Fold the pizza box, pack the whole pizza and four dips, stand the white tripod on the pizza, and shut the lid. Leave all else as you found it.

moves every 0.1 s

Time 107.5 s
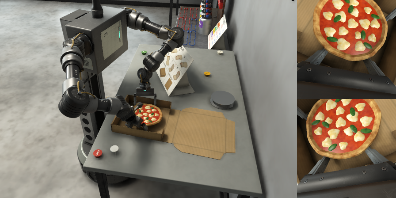C538 R491753507524587543587500451110e432658446 L500753545500587451400500499110e547663611

R498508498488500507500 L499508504513500500500
R497504497485500508500 L500503504517500499500
R498501497484500509500 L500502504518501500500
R498500498485499509500 L500500503517501500500
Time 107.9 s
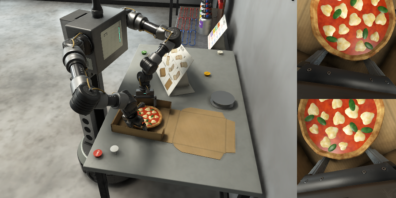C538 R489755506514596524586500450110e445656450 L500755547500596472400500498110e542658601

R499500499487498507500 L499500503514501500500
R499500499492499505500 L499500503509501500500
R499499499497499502500 L499499502
R498499498 L500499503
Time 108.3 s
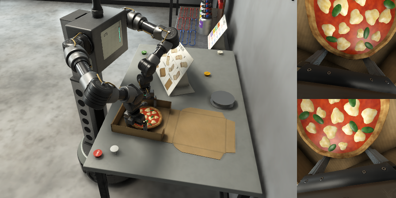C538 R489756505507599512587500450110e455654454 L500756549500599486400500498110e538656595

R498498497 L500499503
R497498496 L500499506
R497499495 L500499507
R497500496 L500499505
